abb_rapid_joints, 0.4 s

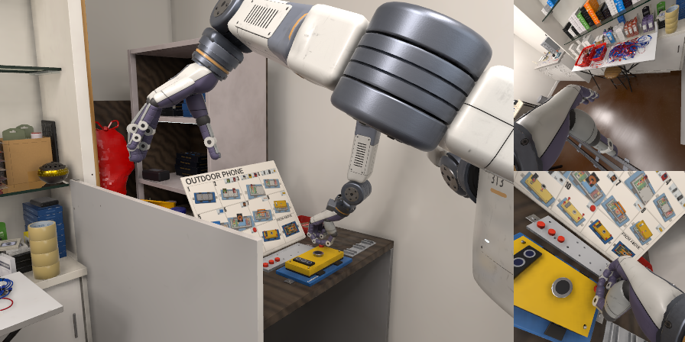R joints -26 129 -57 112 145 27 10, 287 -640 849, 1 -1 -100, 72 -69 1, 0, tips 17 39 103, 20 50 104, 6 43 70, -9 40 62, -21 40 56. L joints 116 -2 -85 60 -102 89 -118, 616 -89 1226, 0 0 -100, -100 0 0, 96, tips 15 12 123, 21 -106 124, 4 -106 125, -13 -107 122, -28 -104 102. Torso joints 674. Base. Camera 498 531 1311, -1 -98 -18, -100 1 -1
T_ROB_R: MoveAbsJ [-25.5,128.6,-57.1,112.2,145.2,26.5,9.8], vmax, fine, tool0;
T_ROB_R: g_MoveTo 0.0;
T_ROB_R: Set_thumb [17.4,38.9,102.8];
T_ROB_R: Set_index [20.0,50.0,104.0];
T_ROB_R: Set_middle [6.0,43.2,69.7];
T_ROB_R: Set_ring [-9.5,40.3,61.6];
T_ROB_R: Set_little [-20.7,39.6,55.8];
T_ROB_L: MoveAbsJ [116.1,-1.8,-84.9,60.4,-102.2,89.2,-118.2], vmax, fine, tool0;
T_ROB_L: g_MoveTo 96.0;
T_ROB_L: Set_thumb [15.0,12.0,123.1];
T_ROB_L: Set_index [21.1,-105.6,124.2];
T_ROB_L: Set_middle [4.0,-106.2,125.3];
T_ROB_L: Set_ring [-12.6,-106.9,121.5];
T_ROB_L: Set_little [-28.2,-104.4,102.2];
Set_torso [673.6];
Set_base [0.0,0.0,0.0];

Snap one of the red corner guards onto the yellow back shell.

T_ROB_R: MoveAbsJ [-24.9,129.1,-57.8,112.9,144.8,26.2,9.9], vmax, fine, tool0;
T_ROB_R: Set_thumb [20.3,55.6,94.7];
T_ROB_R: Set_index [22.8,35.1,95.9];
T_ROB_R: Set_middle [6.0,43.2,65.8];
T_ROB_R: Set_ring [-10.0,40.8,57.4];
T_ROB_R: Set_little [-20.7,39.9,53.1];
T_ROB_L: MoveAbsJ [116.2,-2.1,-84.9,59.8,-102.1,89.3,-118.5], vmax, fine, tool0;
Set_torso [672.7];
Set_base [0.0,-0.1,0.0];
